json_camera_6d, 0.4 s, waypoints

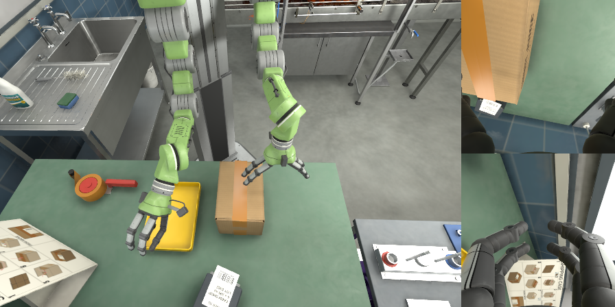R -236 249 630, -31 95 -8, -22 -16 -96, 26, tips 18 -21 147, 18 21 146, -18 21 147, -18 -21 146. L 148 83 784, 0 74 67, 99 -9 11, 126, tips 18 100 127, 18 -101 130, -18 -102 129, -18 102 128. Base. Camera 897, -5 -58 -82
{"right": {"position": [-0.236, 0.249, 0.630], "rotation": [0.926, 0.280, -0.253, -0.216, -0.156, -0.964], "gripper": 0.026, "thumb": [0.018, -0.021, 0.147], "index": [0.018, 0.021, 0.146], "middle": [-0.018, 0.021, 0.147], "ring": [-0.018, -0.021, 0.146]}, "left": {"position": [0.148, 0.083, 0.784], "rotation": [-0.146, -0.663, 0.734, 0.989, -0.094, 0.111], "gripper": 0.126, "thumb": [0.018, 0.100, 0.127], "index": [0.018, -0.101, 0.130], "middle": [-0.018, -0.102, 0.129], "ring": [-0.018, 0.102, 0.128]}, "base": [0.000, 0.000, 0.000]}

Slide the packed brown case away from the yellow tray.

{"right": {"position": [-0.237, 0.249, 0.630], "rotation": [0.926, 0.280, -0.253, -0.216, -0.156, -0.964], "gripper": 0.026, "thumb": [0.018, -0.021, 0.147], "index": [0.018, 0.021, 0.146], "middle": [-0.018, 0.021, 0.147], "ring": [-0.018, -0.021, 0.146]}, "left": {"position": [0.031, 0.086, 0.785], "rotation": [0.061, -0.704, 0.708, 0.997, 0.015, -0.071], "gripper": 0.126, "thumb": [0.018, 0.101, 0.126], "index": [0.018, -0.102, 0.128], "middle": [-0.018, -0.103, 0.128], "ring": [-0.018, 0.102, 0.128]}, "base": [0.000, 0.000, 0.000]}
